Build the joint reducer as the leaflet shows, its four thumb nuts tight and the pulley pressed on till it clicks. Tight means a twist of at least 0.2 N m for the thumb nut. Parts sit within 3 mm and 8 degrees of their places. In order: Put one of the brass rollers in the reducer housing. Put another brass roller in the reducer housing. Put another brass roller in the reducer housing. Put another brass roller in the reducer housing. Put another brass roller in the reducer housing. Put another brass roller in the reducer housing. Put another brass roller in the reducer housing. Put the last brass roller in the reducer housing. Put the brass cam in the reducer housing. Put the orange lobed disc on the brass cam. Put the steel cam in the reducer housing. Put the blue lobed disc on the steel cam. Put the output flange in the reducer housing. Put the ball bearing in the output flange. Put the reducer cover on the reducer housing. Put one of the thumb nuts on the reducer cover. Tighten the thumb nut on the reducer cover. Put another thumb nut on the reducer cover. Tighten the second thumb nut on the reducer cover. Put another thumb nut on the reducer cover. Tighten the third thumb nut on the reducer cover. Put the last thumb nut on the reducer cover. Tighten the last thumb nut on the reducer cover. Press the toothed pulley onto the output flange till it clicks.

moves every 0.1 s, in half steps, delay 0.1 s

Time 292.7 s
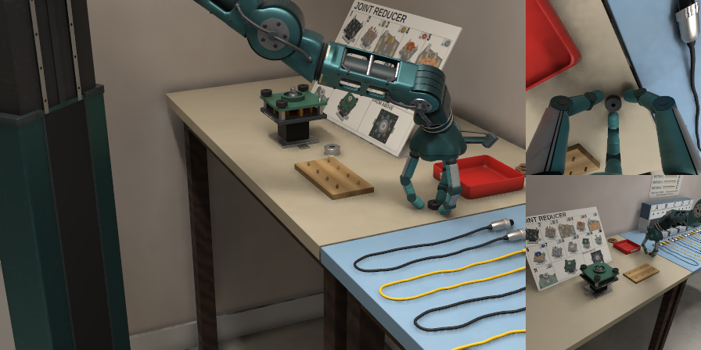C522 R576651590500600499443500418036t500474653i523513652m477513652e505568582

Rt500505500i496498500m504498500
Rt500505500i496498500
Rt500505500i496497500m504498500
Rt500505500i496497500m504498500
Rt500505500i496497500m504498500
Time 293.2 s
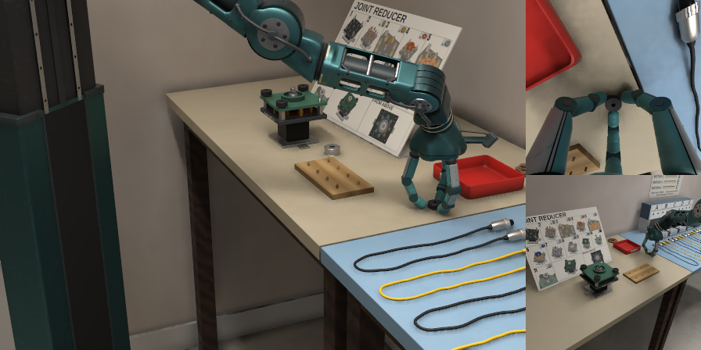C522 R576651590500600499443500418026t500480653i519511653m481511652e505568582

Rt500501500i499500500m501500500
Rt500504498i495497498m505497498
Rt500507496i491495495m509495495
R500500500t500509496i488493494m511493494
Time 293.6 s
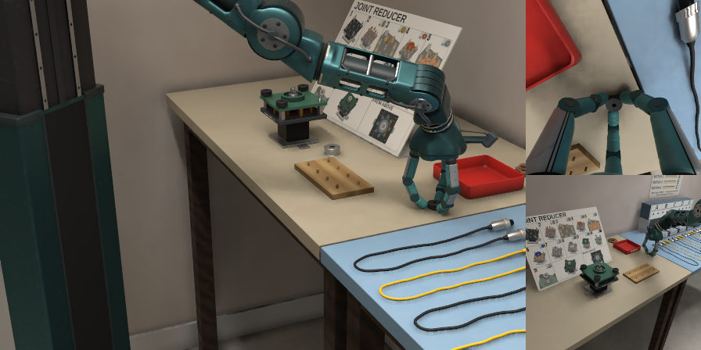C522 R576651590500600499443500418022t500482653i517510653m483510653e505568582

hold
Rt500508496
hold
hold
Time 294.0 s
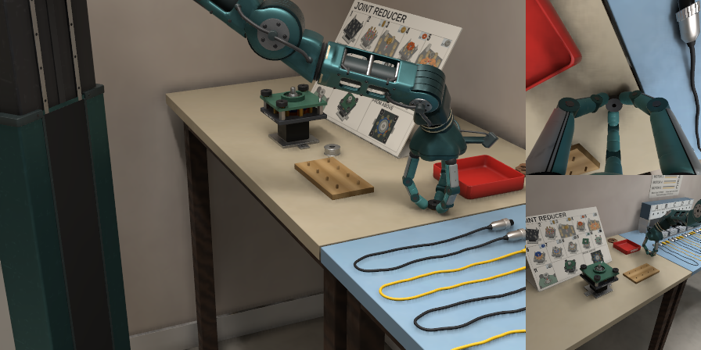C522 R576651590500600499443500418020t500483652i516510652m483510652e505568582

R500488500500498500500
R499476502500496500500
R492474514500490500500
R485474529500482500500
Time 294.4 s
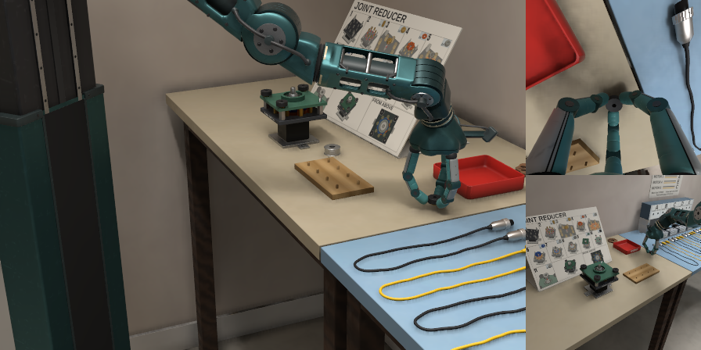C522 R576647590501600499445500417020t500483652i516510652m483510652e503570582

R475476546500474500500
R470478560500470500500
R466480565502468501500
R466478567500466503500
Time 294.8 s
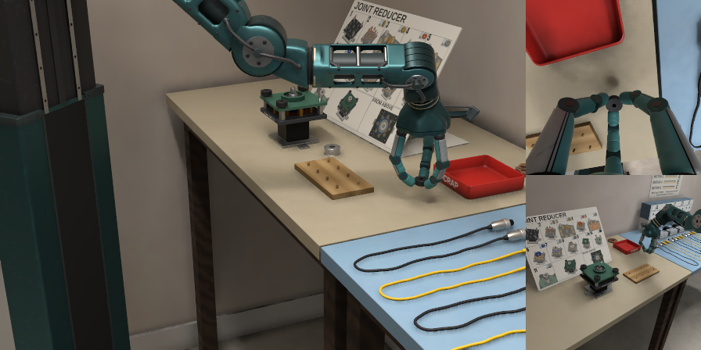C522 R571643599501600499460500408020t500483652i516510652m483510652e498576586

R465478569499466502500
R465478569500466500500
R464480568502466501500
R465478566502466501500
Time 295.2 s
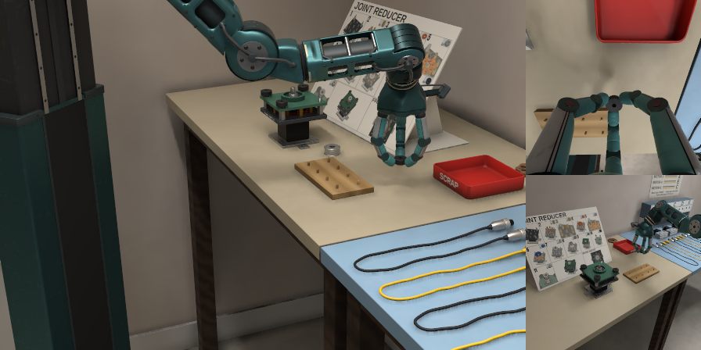C522 R563638614501600499485499401020t500483652i516510652m483510652e494579593

R465478566500466500500
R465478569499466502500
R465478569500466503500
R465478569502466501500
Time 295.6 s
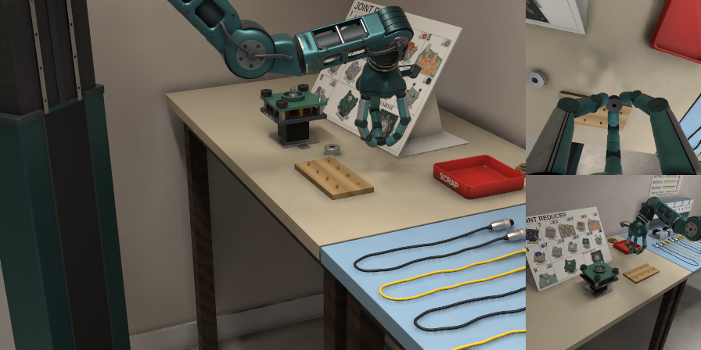C522 R554633631501600499514499401020t500483652i516510652m483510652e492580599

R465478569502466501500
R466478567500466500500
R465480566500466500500
R464480568499466502500
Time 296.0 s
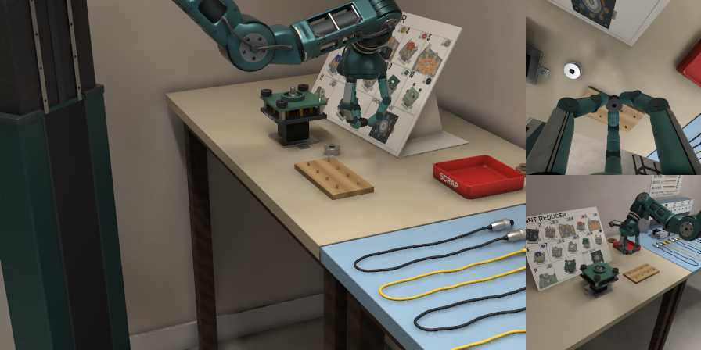C522 R547628646501600500540499408020t500483652i516510652m483510652e492579607

R465478569500466503500
R465478569502464501500
R466478567500464500500
R465478566500466500500
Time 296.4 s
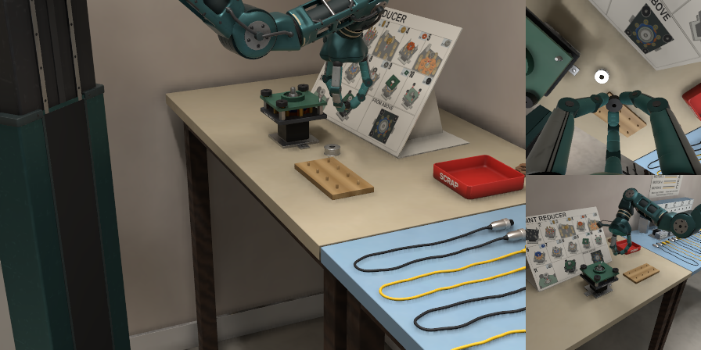C522 R539623661501600500563499422020t500483652i516510652m483510652e492576616

R464478568502466501500
R465480566500468503500
R470484560500470500500
R475490549500474500500
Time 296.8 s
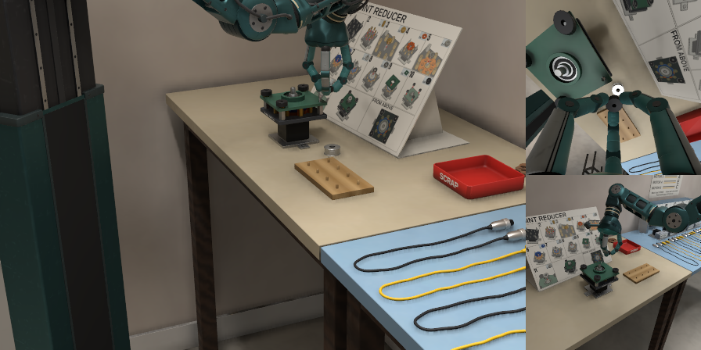C522 R532619674500600500579500438020t500483652i516510652m483510652e492570626

R484504531500480500500
R492516514502488501500
R498512503502494501500
R500504500
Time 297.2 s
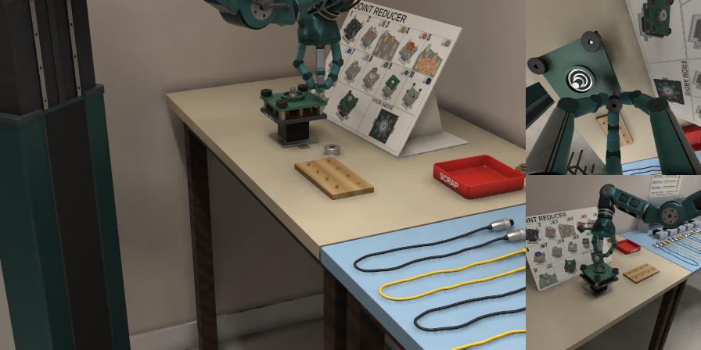C522 R528620682500600500588500452020t500483652i516510652m483510652e492566632

hold
hold
R500510500
R502520501
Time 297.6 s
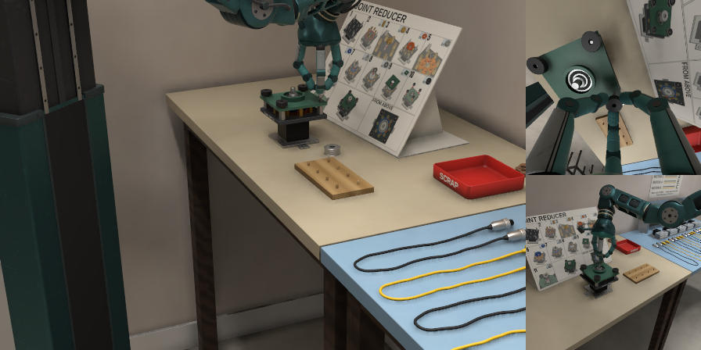C522 R528621682500600500588500452020t500483652i516510652m483510652e492565632

R502518501
R502512501
R500510500
R500508500
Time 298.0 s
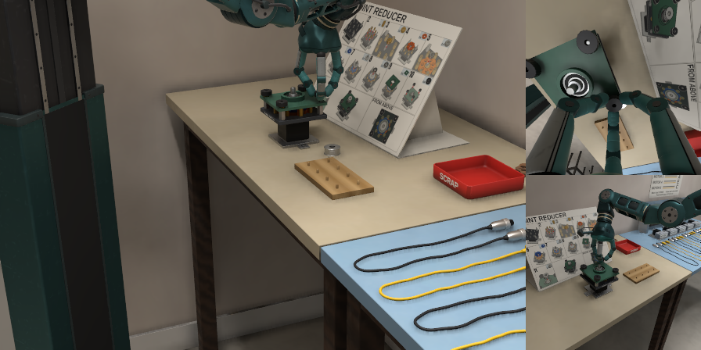C522 R528624682500600500588500452020t500483652i516510652m484510652e492565632

R500508500
hold
hold
R499500502501540498500
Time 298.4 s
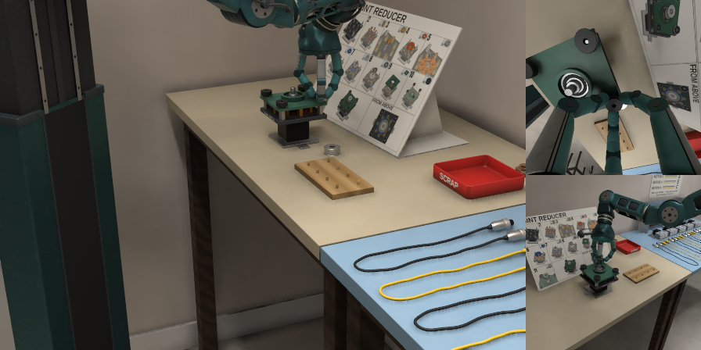C522 R528625682500600500588500452020t500483652i516509652m483510652e492565632

R500500500501580498500
R500500500500594500500
R500500500500588500500
R499500502502554501500
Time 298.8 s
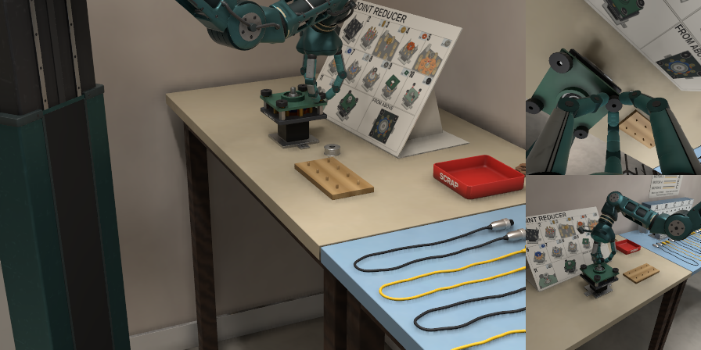C522 R528625682500600499549499413020t500483652i516509652m483510652e486574627

hold
R500500500500502500500
hold
Rt500505498i491495496m508496497
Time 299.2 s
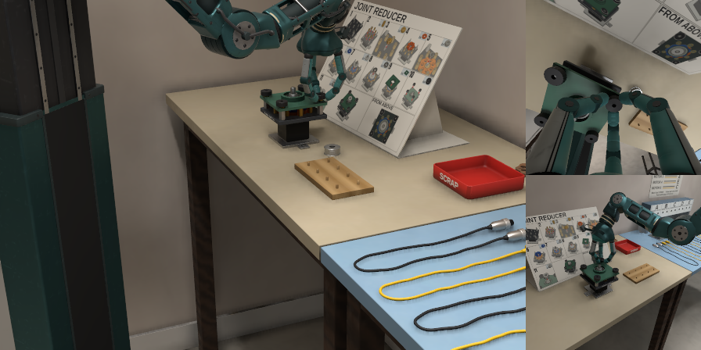C522 R528625682500600500535500406020t500483652i516509652m483510652e483578625

Rt500502500i497498499m503499499
Rt500499500i501500500m499500500
Rt500499500i501501500
Rt500498500i501501500m499501500
Rt500498500i502501500m498501500
Rt500494500i505503500m495503500
Rt500494500
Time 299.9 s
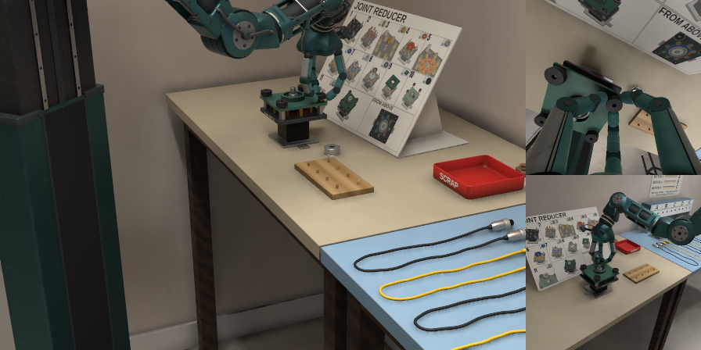C522 R528625682500600500535500406025t500480653i519511653m481511652e483578625

R498500499t500495500m497501500
hold
hold
R500502500
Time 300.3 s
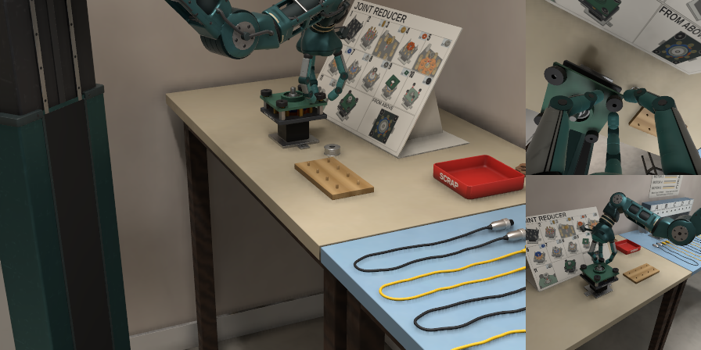C522 R528625682500600500535500406036t500474653i523513653m477513652e483578625

hold
hold
hold
R484500518
R471500531
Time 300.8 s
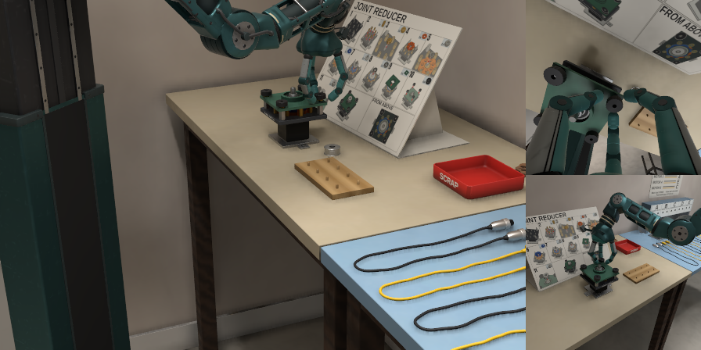C522 R528626682500600500535500406036t500474653i523513653m477513652e483578625

R482500517
R499500492i497498499
R506500479
R504500475i495497498
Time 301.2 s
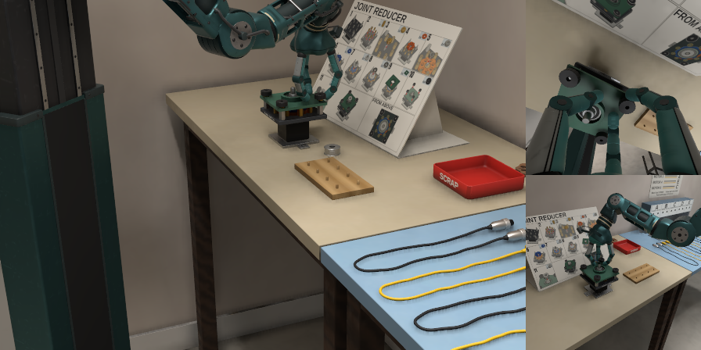C522 R525626685500600500535500406038t500474653i526515654m477513652e482578626

R497500475
R493500477i495497498
R503500477i494497498
R516498479
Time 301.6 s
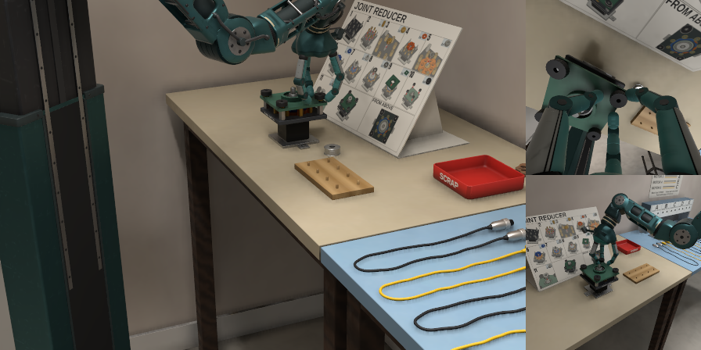C522 R525626681500600500535500406038t500474653i525515653m477513652e481580623

R522498491
R522500504i501501501
R525500507
R524500501t500503499i502501501
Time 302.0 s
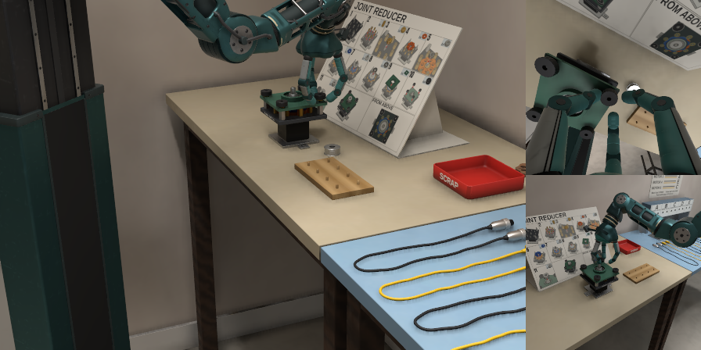C522 R528626679500600500535500406036t500471653i520512652m477513652e483579623

R525500494
R522500491t500505498
R517500511t500506498
R511500531t500507498
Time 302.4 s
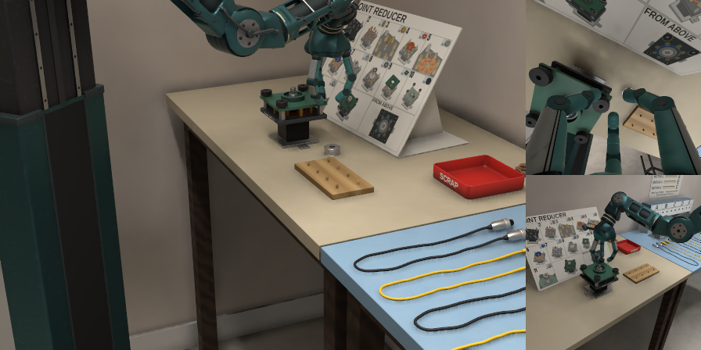C522 R532626679500600500535500406038t500470654i522513652m477513652e486576624

R495498526t500503499
R480498510t500499501
R472500511t500498501
R473500519
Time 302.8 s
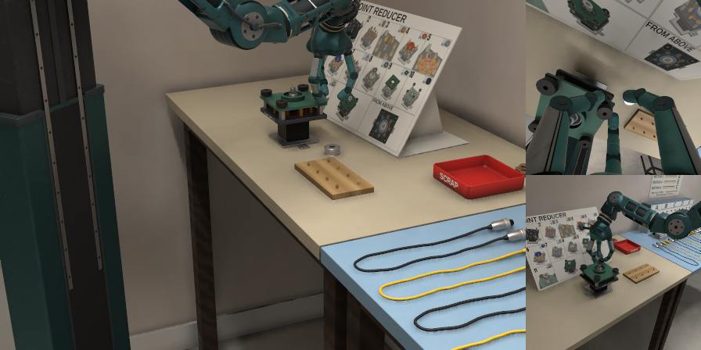C522 R533626683500600499535499406035t500476652i522513653m476514653e487574626

R482500527m503498499
R489500527
R480498513m505497499
R468500493m506497498
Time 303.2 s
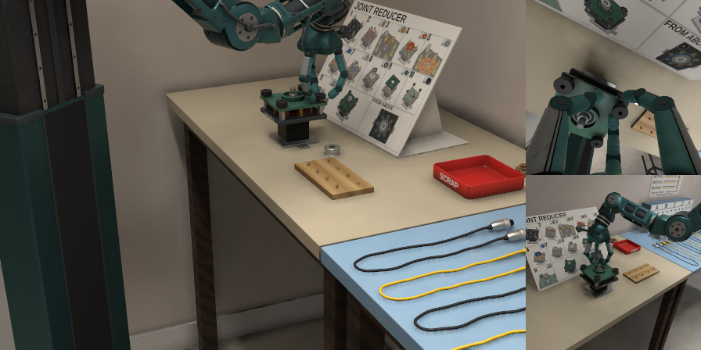C522 R528626687500600499535500406038t500474652i522513653m474515653e485575628

R479502481m502499499
R500500480
R507500475m498501501
R503500472
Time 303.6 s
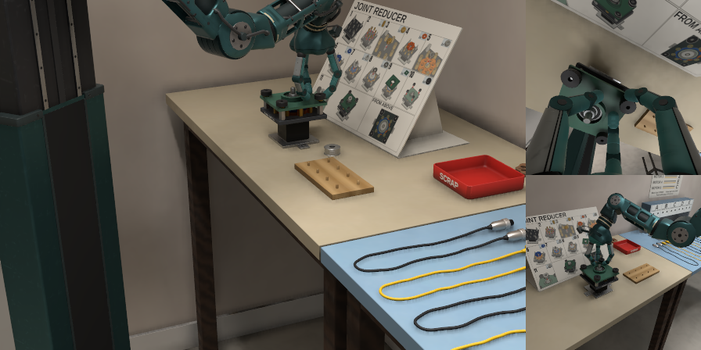C522 R525626686501600500535500406036t500474652i525514653m479512652e481578626

R497502475
R493500477i496498498
R503500477
R516500479i495497498
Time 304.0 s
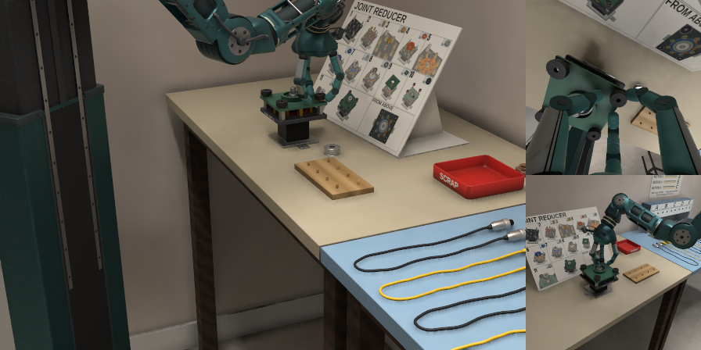C522 R525626681500600500535500406038t500474652i526515653m477513653e481580623

R522500491i498499499
R522500504i500500501
R525500507i501501501
R526500502t500503499
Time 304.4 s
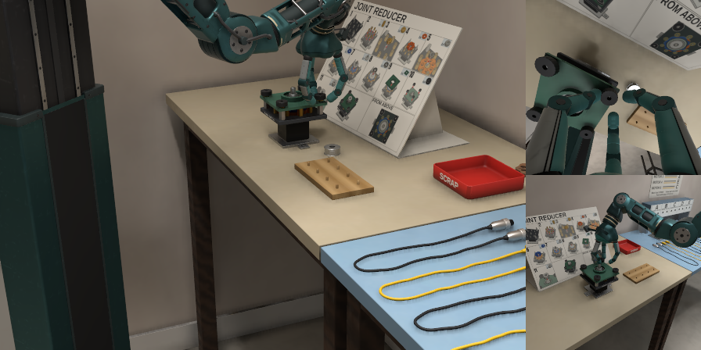C522 R528626679500600500535500406037t500471653i522512652m477513653e483579623

R525500494t500504499
R522500491
R517500511t500506498
R510500530t500507498
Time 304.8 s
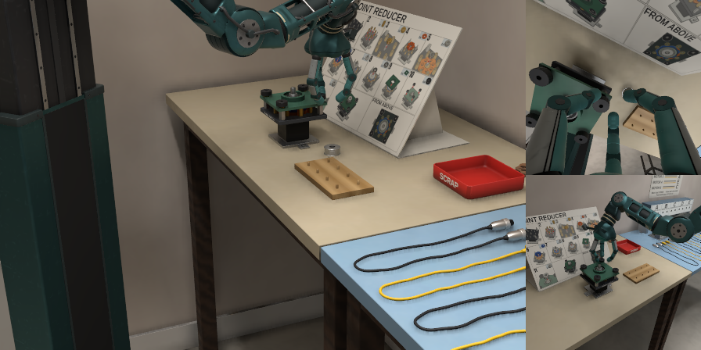C522 R533626679500600500535500406038t500470654i522513653m477513653e486576624

R494500528t500503499
R480500513t500499500
R472500511t500498501
R474500518m503499499
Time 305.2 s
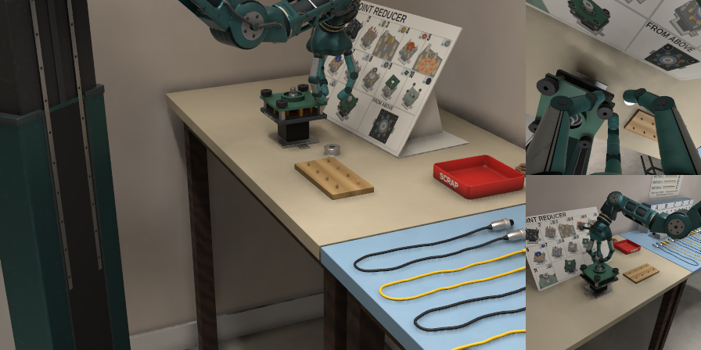C522 R533626683500600499535499406036t500476652i522513653m475514653e487574626

R483500525
R489500527m505497498
R479500511
R468500493m506496498
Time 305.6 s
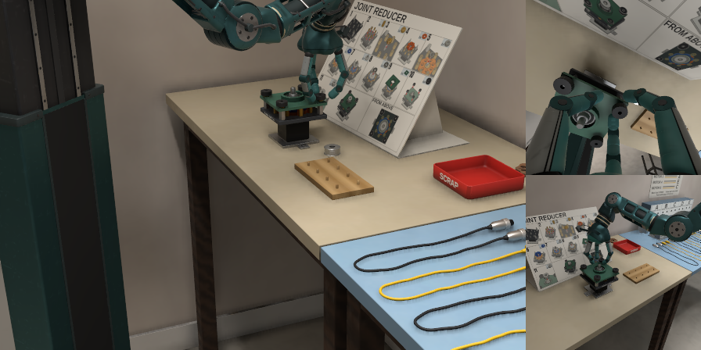C522 R528626687500600499535500406038t500474653i522513653m474515653e485575628

R479500481m502499500
R499498482m499500501
R505502476i498499499
R504502475
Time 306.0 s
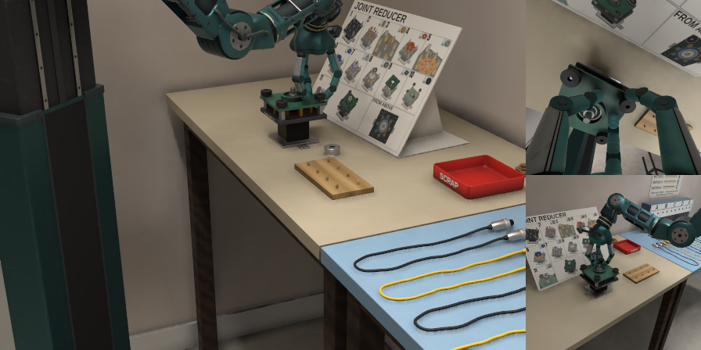C522 R525626686501600500535500406037t500474653i526515654m478512652e481578626

R497500475i496498498
R493500477i495497498
R496500482
R503500490i494497498
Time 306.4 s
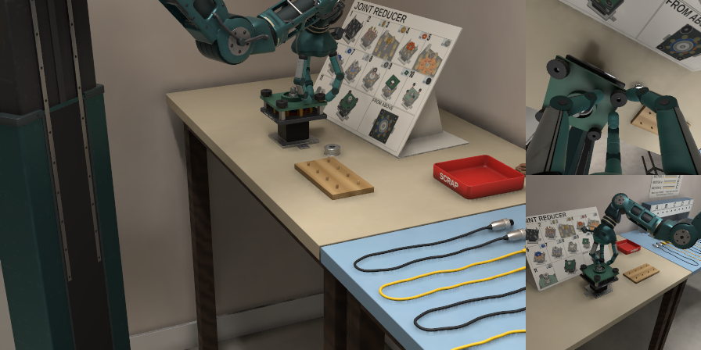C522 R525626681501600500535500406037t500474653i526515653m478513653e481580623

R513500502
R521500516i496498499
R515498514
R505500506i501501501
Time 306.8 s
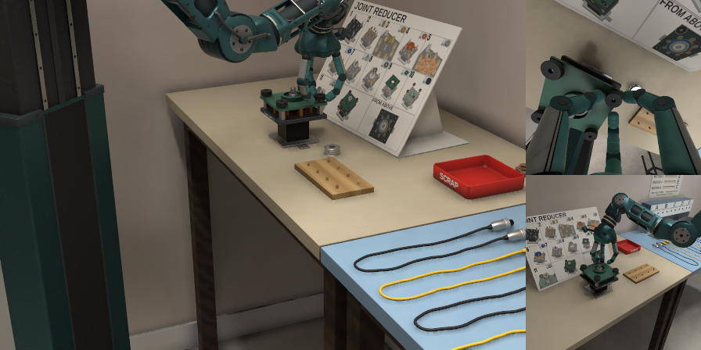C522 R528626681500600500535500406034t500474653i521512651m478513653e483578624

Ri503502501
hold
hold
hold
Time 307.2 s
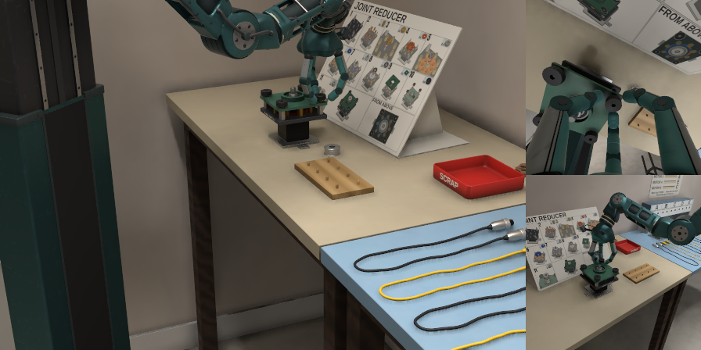C522 R528626682500600500535500406035t500474653i522513652m478513653e483578625

R495500486
R492500474
R501500483
R514500498
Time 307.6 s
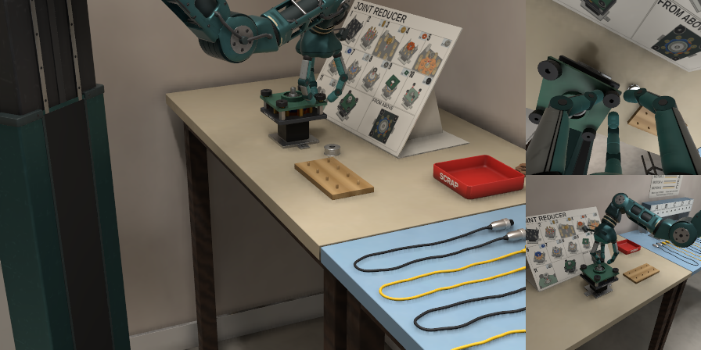C522 R528626679500600500535500406036t500473653i523513652m478513653e482580623

R522500501t500502499
R526500499
R526498495t500504498
R523500493
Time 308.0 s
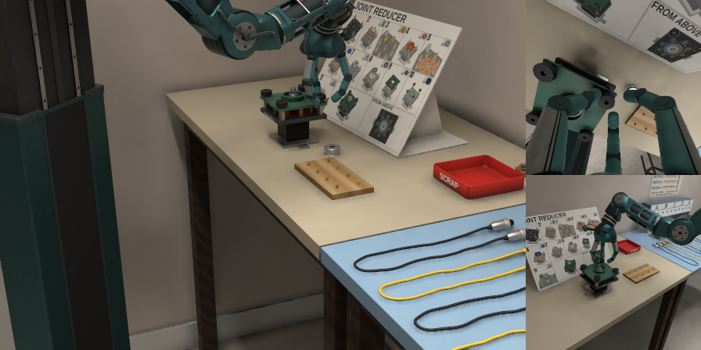C522 R530626679500600500535500406038t500470654i523513652m478513653e485577624

R519500512t500507498
R510498530t500507498
R492498527t500503499
R479500511t500499500
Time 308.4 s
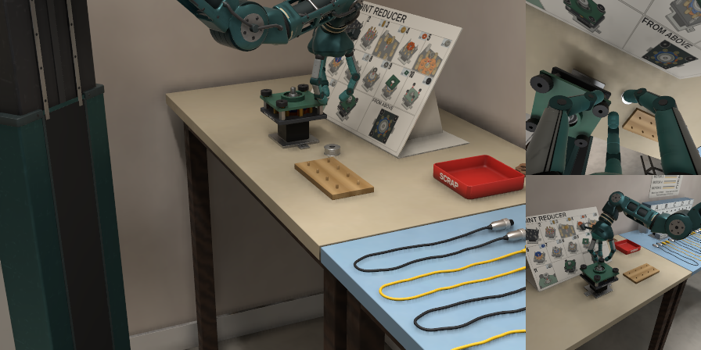C522 R534626681500600500535500406035t500475652i523513652m478513653e488573626

R473500512t500498501
R474500521t500498501
R482500527m503498499
R489500527m504498498
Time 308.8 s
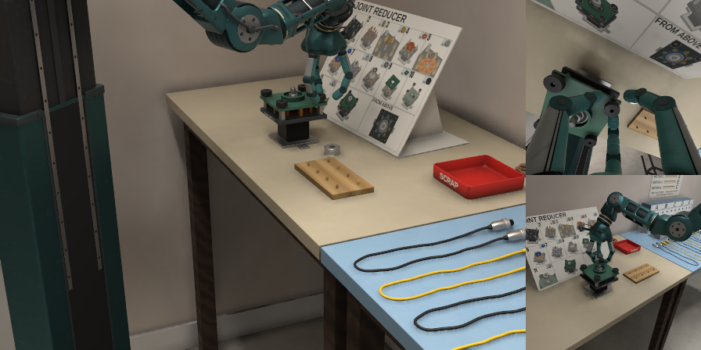C522 R531626684500600499535500406038t500475652i523513652m474515654e485575627

R480498513m505497498
R468500493
R480502480m502499499
R500500480m499500500
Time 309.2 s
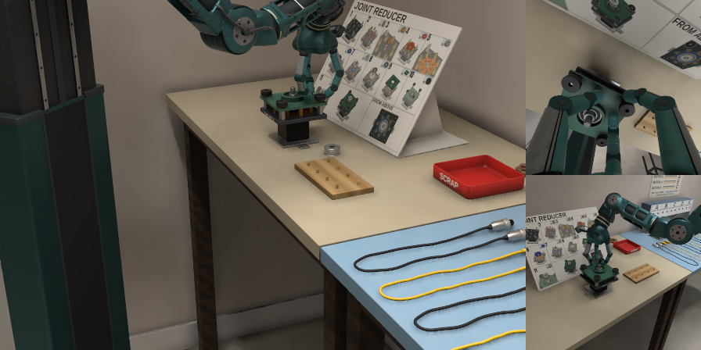C522 R525626687500600500535500406035t500474652i523513652m478513652e482577627

R505500476
R502500474i497498499
R497500475i496498499
R493500477i495497499
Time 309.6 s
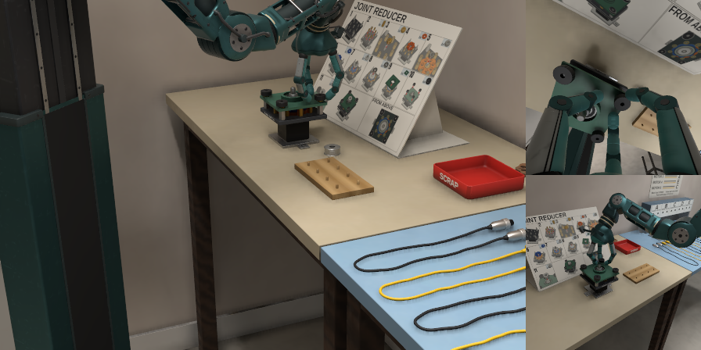C522 R526626683501600500535500406038t500474652i526515653m478513652e481579625

R503500477
R517500478i494497498
R523500493i497498499
R521500506i501500500
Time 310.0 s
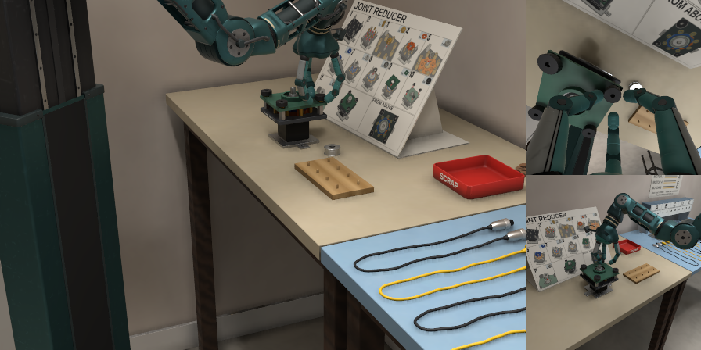C522 R526626679500600500535500406035t500474652i522513653m477513652e482580622

R525500507
R527500501t500503499
R525500494
R522500491t500505498
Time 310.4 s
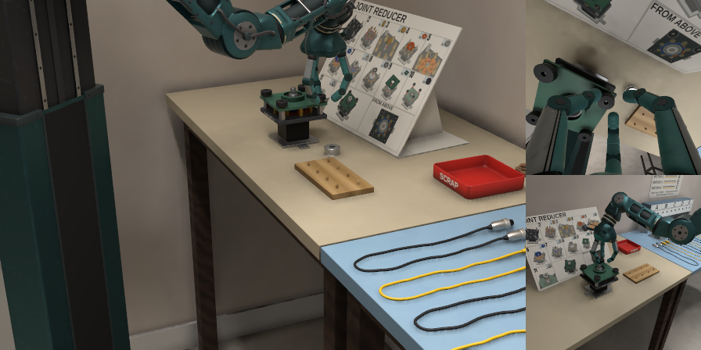C522 R530626680500600500535500406037t500471653i522513652m477513652e485577624

R517500511t500506498
R509500532t500507498
R494500528
R482500511t500499500
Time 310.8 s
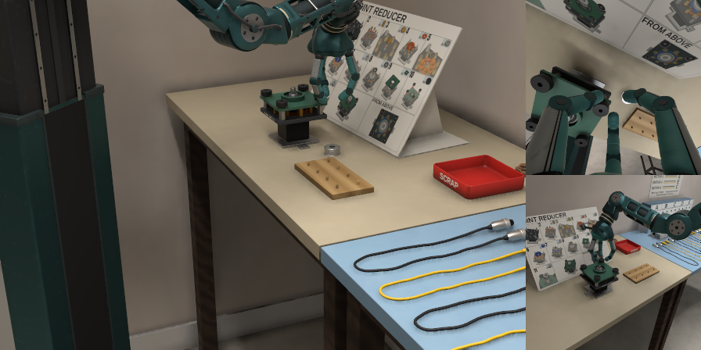C522 R534626682500600500535500406034t500475652i522513652m477513652e488574626

R472500511t500498501
R473500519t500498501m502499500
R482500527m503498500
R489500527m505497499
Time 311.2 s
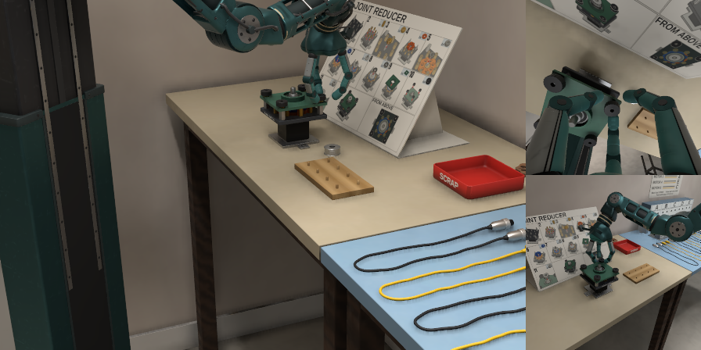C522 R530626684500600500535500406038t500474652i522513652m474515653e485575627

R479500511
R468500493m506496498
R480500480m502499499
R500498480m499500500
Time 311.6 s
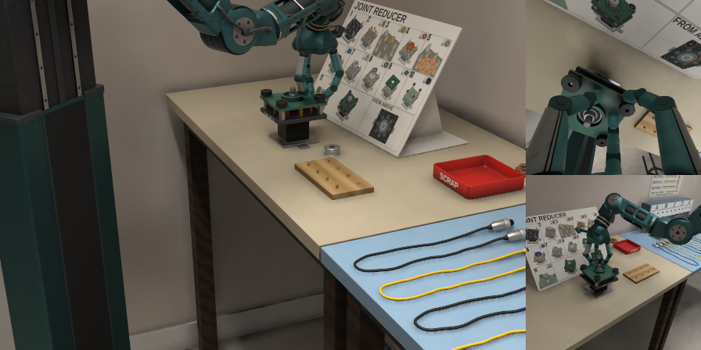C522 R525626687500600500535500406035t500474652i522513652m478512652e482577627

R505502476
R502502474
R497500475i496498499
R493500477
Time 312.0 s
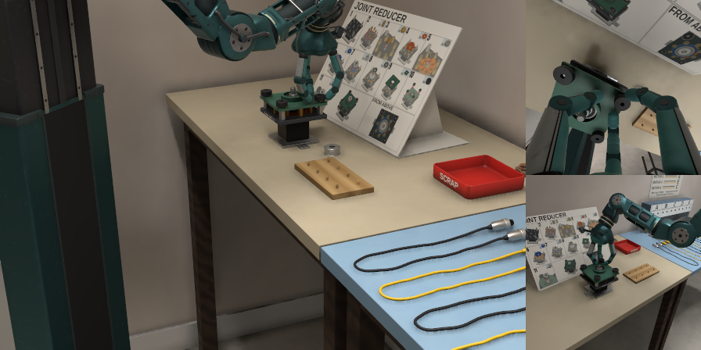C522 R526626683501600500535500406037t500474652i526515653m478513652e481579625

R503500477i495497498
R517500478
R522500491i497498499
R522500504i500500501
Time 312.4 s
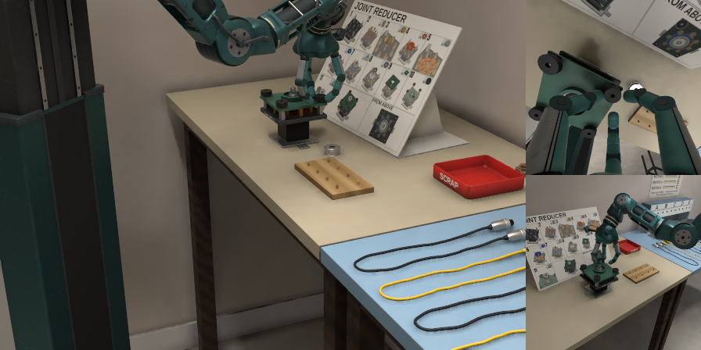C522 R527626678500600500535500406035t500473653i522513652m478513652e482580622

R525500507i501501501
R524502501t500503499
R525500494t500504499
R521500489
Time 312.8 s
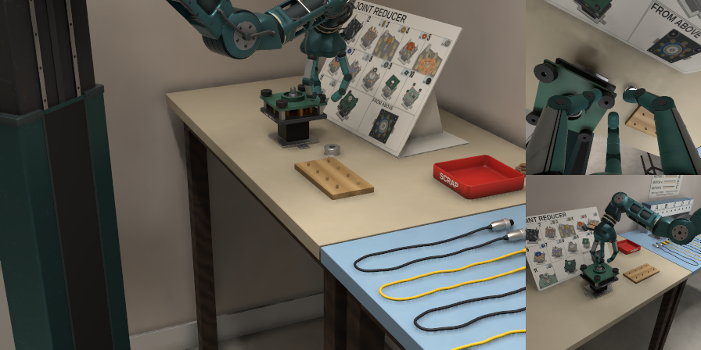C522 R531626680500600500535500406037t500471653i522513652m478513652e485577624

R519500492t500506498
R510500500t500507498
R483500512t500507498
R460500520
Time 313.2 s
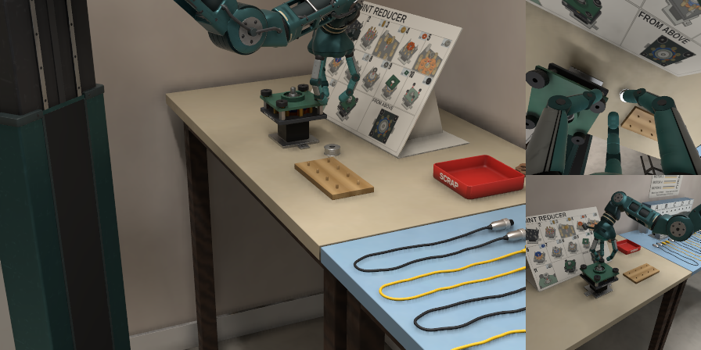C522 R534626679500600500535500406036t500473653i522513652m478513652e487575624

R465500513t500503499
R482500504
R496500502t500498500
Rt500497501
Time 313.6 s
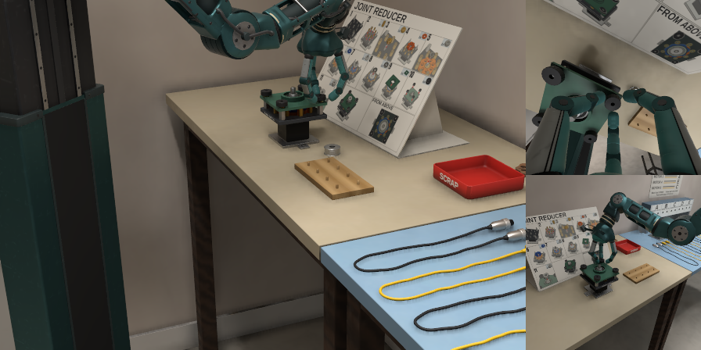C522 R528626682500600500535500406033t500477651i522513652m478513652e483578625

R507500500t500497501
R528500503
R544500505
R532498507
